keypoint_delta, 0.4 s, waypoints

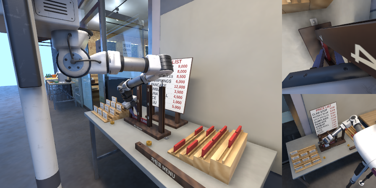R -46 319 944, 34 90 26, 72 -43 55, 31. Base. Camera 391, 0 18 98, 100 1 0

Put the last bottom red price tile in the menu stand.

R499356500
